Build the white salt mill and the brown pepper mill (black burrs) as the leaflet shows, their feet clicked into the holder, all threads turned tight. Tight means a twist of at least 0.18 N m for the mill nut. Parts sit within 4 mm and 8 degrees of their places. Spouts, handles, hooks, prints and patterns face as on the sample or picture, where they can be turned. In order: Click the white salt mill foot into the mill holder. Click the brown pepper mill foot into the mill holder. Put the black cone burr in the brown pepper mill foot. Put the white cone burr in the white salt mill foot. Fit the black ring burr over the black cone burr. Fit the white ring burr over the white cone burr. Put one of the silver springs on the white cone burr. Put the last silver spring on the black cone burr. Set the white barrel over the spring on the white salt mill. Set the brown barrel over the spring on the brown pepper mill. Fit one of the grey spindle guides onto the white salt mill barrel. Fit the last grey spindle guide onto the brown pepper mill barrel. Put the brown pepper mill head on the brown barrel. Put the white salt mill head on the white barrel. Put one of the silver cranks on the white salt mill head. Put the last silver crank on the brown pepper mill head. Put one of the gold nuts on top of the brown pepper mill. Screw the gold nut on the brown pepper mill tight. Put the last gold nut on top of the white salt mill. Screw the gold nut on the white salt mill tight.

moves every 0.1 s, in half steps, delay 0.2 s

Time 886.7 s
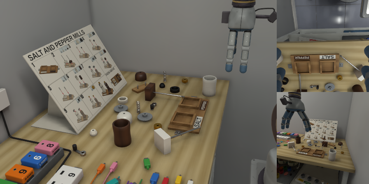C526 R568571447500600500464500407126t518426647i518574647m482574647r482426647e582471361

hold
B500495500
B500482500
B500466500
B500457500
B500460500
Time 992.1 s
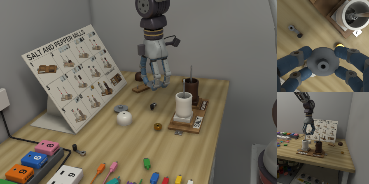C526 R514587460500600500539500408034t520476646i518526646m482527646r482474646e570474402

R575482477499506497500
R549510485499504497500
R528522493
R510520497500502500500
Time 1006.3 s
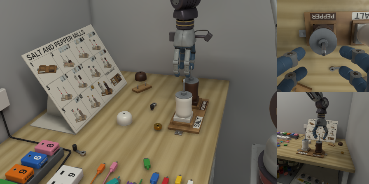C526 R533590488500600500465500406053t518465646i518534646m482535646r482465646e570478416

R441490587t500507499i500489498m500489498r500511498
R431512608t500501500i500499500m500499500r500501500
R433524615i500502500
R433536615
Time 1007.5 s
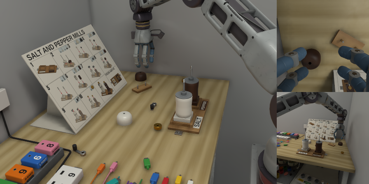C526 R499609546501600499466499406050t518467646i518532646m482532646r482467646e543529465

R482546534
R492524516
R496512505
hold
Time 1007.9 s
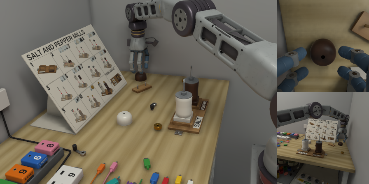C526 R495618554500600499466499406050t518467646i518532646m482532646r482467646e540547472

hold
R503514497
R504530495
R504538495
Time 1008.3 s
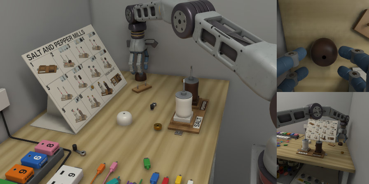C526 R495619553500600499466499406050t518467646i518532646m482532646r482467646e540546471

R501534498t500501500i500499500m500499500r500501500
R500522500t500504500i500496500m500496500r500505500
R500512500
Rt500504500i500496500m500495500
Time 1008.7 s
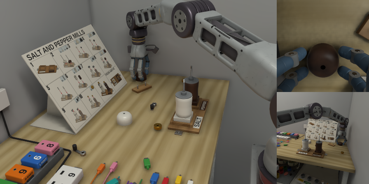C526 R495626553500600499465499406046t518469646i518531646m482531646r482469646e540546471

Rt500504500i500496500m500496500r500505500
R500500500t500504500i500496500m500496500
Rt500499500i500501500m500496500r500505500
Rt500503499i500495499m500495499r500505499
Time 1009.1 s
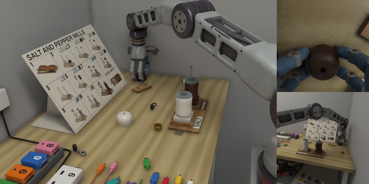C526 R495626553500600500465499406040t518473646i518528646m482527646r482473647e540546471

Rt500510497i500485496m500486496r500514496
R500498500t500517495i500476492m500477492r500523492
R500484500t500514496i500479493m500480493r500521493
R504464495m500481494
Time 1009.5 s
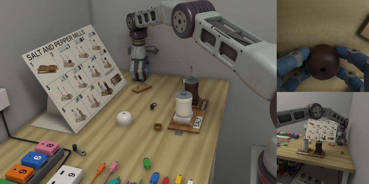C526 R495626553500600499465499406037t518474646i518526646m482524646r482475646e540546471

R513440479
R526424460
R542416440t500514496i500478493m500481494r500521493
R551422424t500516495i500476492m500479493r500523492
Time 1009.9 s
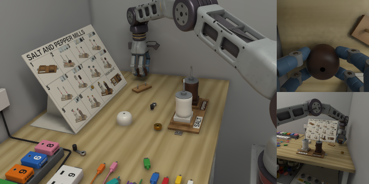C526 R498615549500600500465500406037t519474646i518526646m482524646r482475646e542534468

R560426411
R563430403
R566434400r500522492
R567440398
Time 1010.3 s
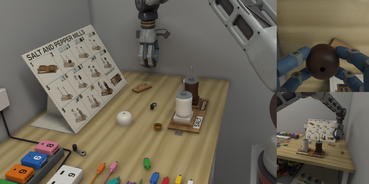C526 R509600532499600500465500406036t519475646i518526646m482523646r482476646e551507453

R569444397
R572446396
R572452394
R572458394
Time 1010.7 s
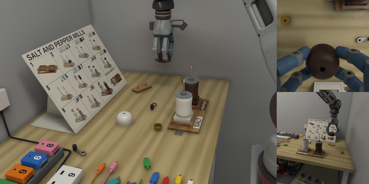C526 R523588511499600500465500406036t519475646i518526646m482523646r482476646e562488433

R570468395
R565478402
R549498426
R530514455
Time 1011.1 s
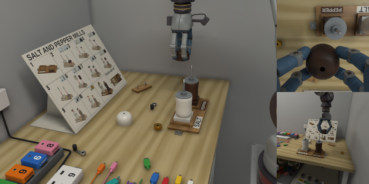C526 R537581490499600500465500406036t519475646i518526646m482523646r482476646e574477413

R513516481
hold
hold
R499500502
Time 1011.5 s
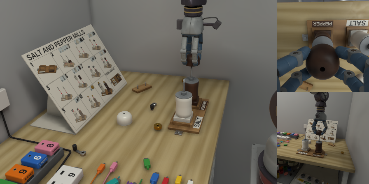C526 R541583484500600500465500406036t519475646i518526646m482523646r482476646e576475408

R499502502
R499508502t499516495i501476492m501480493r501522492
R497514501i501476492m501480493r501522492
R498518499i501476492m501480493r501522492
R498518499i501476492m501480493r501522492
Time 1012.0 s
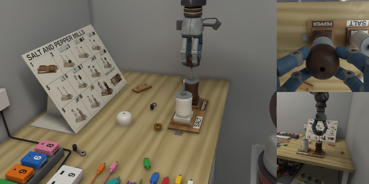C526 R541585484500600499465499406036t519475646i518526646m482523646r482476646e575475409

R500518500i502476492m502480493r502522492
R500518500i502476492m502480493r502522492
Ri502476492m502480493r502522492
Ri502476492m502480493r502522492
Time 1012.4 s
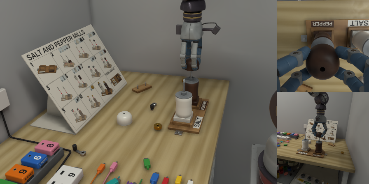C526 R541589484500600499465499406036t519475646i518526646m482523646r482476646e575476411

R500500500i502476492m502480493r502522492
Ri502476492m502480493r502522492
R500504500i502476492m502480493r502522492
R500526500i502476492m502480493r502522492
R500548500i502476492m502480493r502522492
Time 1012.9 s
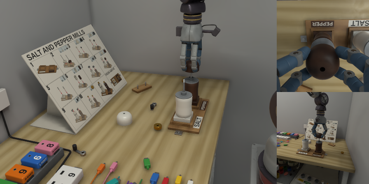C526 R541589484500600500465499406036t519475646i518526646m482523646r482476646e574476411

R500550500t498516495i502476492m502480493r502522492
R501534498t499512496i502482494m502485495r502517494
R500516500502500501500t500504499i501494499m501495499r501506499
Rt501500500i500501500m500501500r500499500
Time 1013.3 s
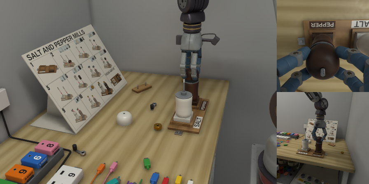C526 R541598484500600499465499406036t519474646i518526646m482523646r482476646e573478416

Rt500499500
Rt500499500r500499500
Rt500499500i500500499m500500499
Rt500497500i500502500m500502500r500497500
Rt499493500i500507500m500509500r500492500
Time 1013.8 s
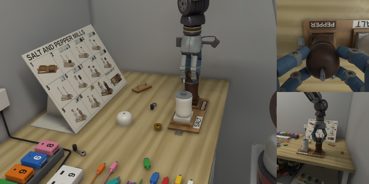C526 R541599484500600500465500406042t520472646i518529646m482526646r482473646e572478416

Rt499492500i500508501m500510501r500490500
Rt499495500i500505500m500507500r500493500
Rt500499500i500501500m500503500r500497500
Ri500499500
Rr500501500
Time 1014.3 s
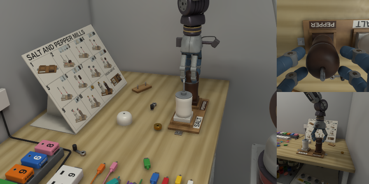C526 R541599484500600500465500406054t519465646i518535646m482534646r482465646e572478416

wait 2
R500476500
R500454500
R500438500
R498442499
R491444497500498500500
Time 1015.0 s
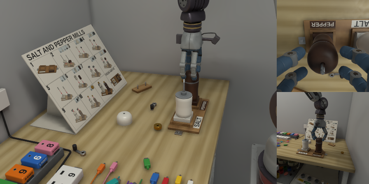C526 R541593484500600500465500406053t519465646i518534646m482534646r482466646e574476412

R477450492500496500500t499501500i500499500m500499500r500501500
R446472479498492499500t499503500i500496500m500496500r500504500
R414498468498488499500t500507499i500489498m500489498r500511498
R389528460498486499500t500501500i500498500m500498500r500502500
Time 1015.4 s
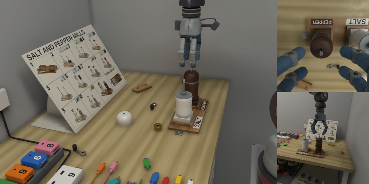C526 R538582483499600500467500406053t519466646i518534646m482534646r482466646e575475407

R380544457500482500500i500502501m500502501r500498501
R376560454500480500500t500497501
R380568455499478502500
R386574457499480502500i500501500
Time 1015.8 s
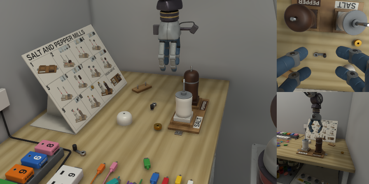C526 R512589473501600500480500402048t518468646i518532647m482532647r482468647e564478411

R389580460499480502500
R395586462499482502500
R406590466499484502500
R434578475499488502500
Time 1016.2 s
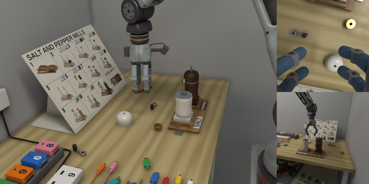C526 R490605465501600499493499400050t518467647i518533647m482532647r482467647e547485417

R462558487
R487530495500496500500
R496512499
hold
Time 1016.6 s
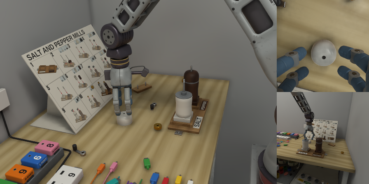C526 R480617461501600499499499400050t518467647i518533647m482532647r482467647e537492420

hold
R502518501
R504534499
R504540499
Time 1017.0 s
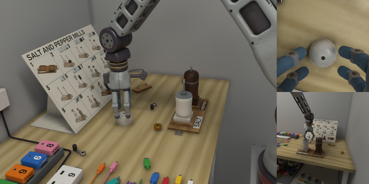C526 R480620461501600499500499400050t518467647i518533647m482532647r482467647e536493420

R503530499t500502500i500498500m500498500r500503500
R500520500t500505500i500495500m500495500r500506500
R500510500t500505500
Rt500505500i500495500m500495500r500506500
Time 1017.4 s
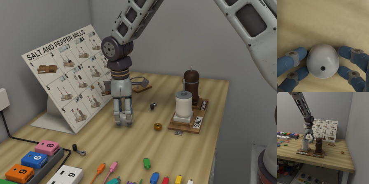C526 R481626461501600499500499400044t518470647i518530647m482530647r482471647e534495422

Rt500505500i500494500m500495500r500506500
Rt500505500m500499500r500501500
Rt500504499i500494498m500494498r500507498
Rt500510497i500484495m500484495r500516495
Rt500512495i500481493m500480493r500520493
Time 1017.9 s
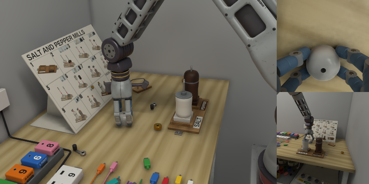C526 R481626461501600499500499400038t518474647i518527647m482528647r482473647e534495422

R500498500t500512496m500481495
R500482500501502503500i500483495m500482495
R504462499
R522430499500506500500
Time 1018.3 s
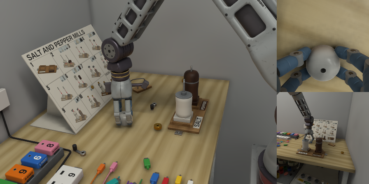C526 R481625461500600499500500400035t519475646i518526646m482526646r482475646e534495422

R544408496499512497500
R568394492500518500500
R584400491500520500500t500512496i500482494m500481494r500519493
R597406489500520500500t500514495i500479493m500479493r500522492
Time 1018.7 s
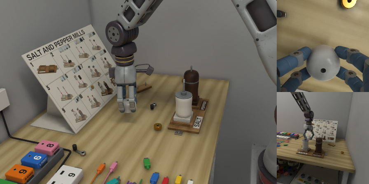C526 R489608460500600500492500400035t519475646i518526646m482526646r482475646e546485415

R601414488498522499500t500515495i500477492m500476492r500524491
R610420487499522497500t499516495i500475491m500475491r500525491
R612428488499522497500
R610442487501518498500
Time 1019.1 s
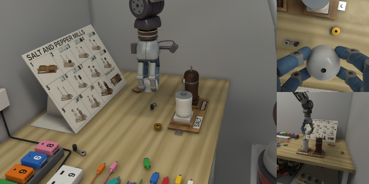C526 R509590458500600500477499403034t519475646i518525646m482526646r482475646e566475403

R601462490500516500500
R572490493499510497500
R542512495499506497500
R515516499
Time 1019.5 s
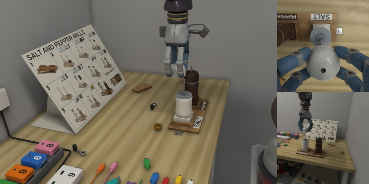C526 R530582456500600499466499406034t519475646i518525646m482526646r482475646e580472392

hold
hold
hold
R500508500
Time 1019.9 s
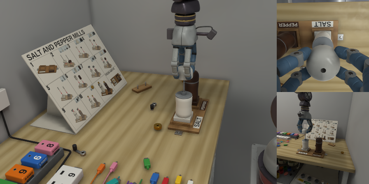C526 R531583456500600499465499406034t519475646i518525646m482526646r482475646e580472392

R500516500
R500522500
R500520500
R500520500
R500518500
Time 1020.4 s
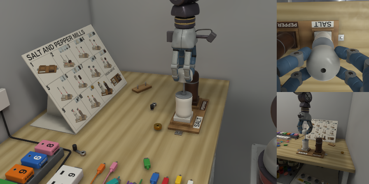C526 R531587456500600499465499406034t519475646i518525646m482526646r482475646e579472393

hold
hold
hold
hold
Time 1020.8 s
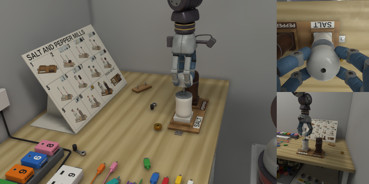C526 R531590456500600499465500406034t519475646i518525646m482526646r482475646e578472395

R499528502
R499552502
R502552501
R503532499t500512496i500481494m500481494r500519494
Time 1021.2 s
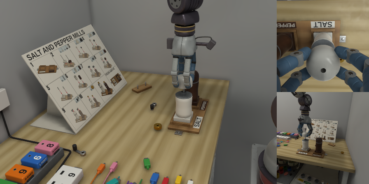C526 R531595456500600499465499406034t519475646i518525646m482526646r482475646e576473398

R501516498t500504499i500494499m500493499r500507499
Rt500499500i500501500m500501500r500499500
hold
Rm500501500
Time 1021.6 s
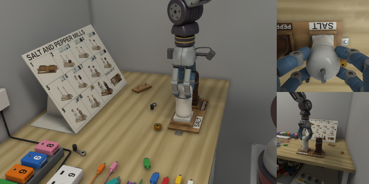C526 R531599456500600499465500406038t519474646i518527646m482527647r482473647e574473400

Rt500499500i500501500r500500499
Rt500497500i500502500m500502500r500498500
Rt500493500i500507500m500507500r500492500
Rt500491500i500508500m500509500r500491500
Rt500495500i500506500m500505500r500494500
Ri500502500
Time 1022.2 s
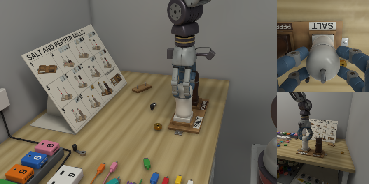C526 R531599456500600499465500406049t519467646i518532646m482533647r482468646e574473400

hold
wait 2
R500476500
R500454500
R500440500
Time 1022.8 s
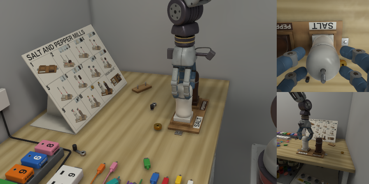C526 R531598456500600499465500406054t519465646i518535646m482535647r482465646e575473399

R497442501
R492442499499492497500
R479450495498480495500t500501500i500498500m500498500r500502500
R450468485498462489500t500505500i500495500m500495500r500505500
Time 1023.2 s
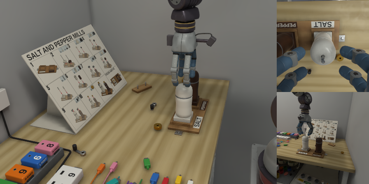C526 R530584456501600499469500405054t519465646i518535646m482535647r482465646e579472393

R422486475497448484500t500508500i500492500m500491500r500508500
R407502470498438482500t500510500i500489500m500489500r500511500
R409512471500434481500t500511500i500488500m500488500r500512500
R412520474503432480500t500501500i500497500m500497500r500503500
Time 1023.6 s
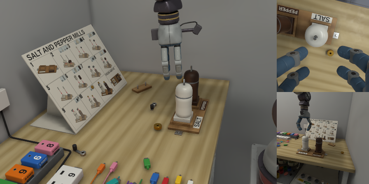C526 R517581451511599500500500400040t519473646i518528646m482528647r482472646e572473396

R415524475505432480500t500507498i500490497m500489497r500510497
R420524475506432483500t500501500i500499500m500498500r500501500
R422524473510430484500t500504500i500496500m500496500r500504500
R422526473512430485500t500502501m500500501
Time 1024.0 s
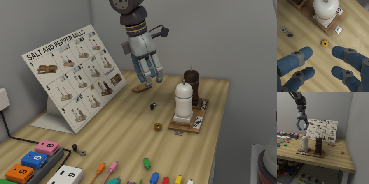C526 R500586447522597511546499411023t519480645i518519645m482518645r482481645e557477399

R424528474513432486500t500504499i500493498m500493498r500507498
R425530472515432488500t500500501i500500501m500499500r500500501
R427530471518432491500t500501500i500498500m500498500r500502500
R426530470519430494500t500506498i500492497m500491497r500508497
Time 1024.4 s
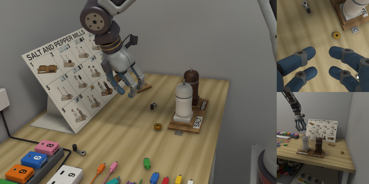C526 R485591442523593530582499443017t519482646i518515645m482515645r482484645e545481397

R426532468519430494500t500501500i500499500m500500501r500501500
R426536468518432496500t500499501i500503501m500504501r500497501
R427538467519432500500m500507502
R427542467520432503500
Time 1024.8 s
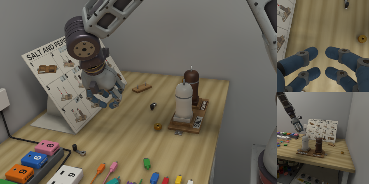C526 R467599436504585552600498494017t519483646i518515646m482515646r482484646e537484391

R425546466520432505500
R423554465519432506500
R426558464516436508500
R444558472512448508500
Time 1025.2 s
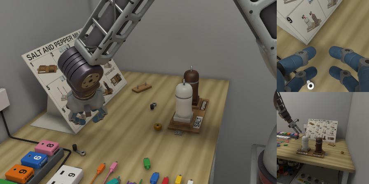C526 R453607430479578558593499536020t519482647i518518646m482518646r482482646e530488387

R464550481508464507500
R484530492504482506500
R494512498501494503500
hold
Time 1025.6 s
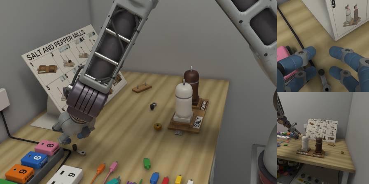C526 R443617425460573555580499560020t519482647i518518646m482518646r482482646e523493387

hold
hold
hold
R500514500
R500528500
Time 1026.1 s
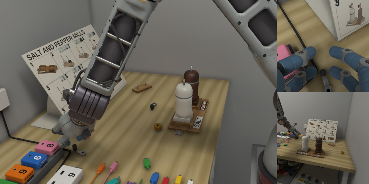C526 R444616425460573555580499560020t519482647i518518646m482518646r482482646e523493387

R498534499
R500526500t500502500i500499500m500499500r500501500
R500516500t500505500i500495500m500495500r500505500
Rt500505500
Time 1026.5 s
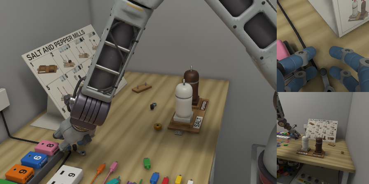C526 R443622425460573555580499560020t519482647i518518646m482518646r482482646e519496387

Rt500505500i500495500m500495500r500505500
Rt500505500i500495500m500495500r500505500
Rt500505500i500495500m500495500r500505500
Rt500505500i500495500m500500499r500500499
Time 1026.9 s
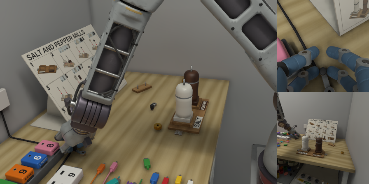C526 R444623425460573555580499560006t519490647i518512647m482513647r482487647e519496387

Rt500505500i500495500m500500499r500500499
Rt500504500i500495500
Rt500502499i500497499m500495499r500506499
Rt500505496i500491495m500488496r500512496
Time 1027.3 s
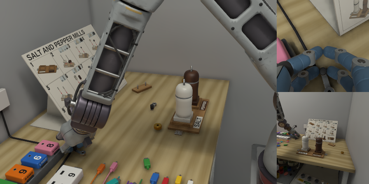C526 R444623425460573555580499560000t519494647i518508647m482514647r482486647e519496387

Rt500502498i500496497m500493498r500507498
hold
hold
R500484500500502500500
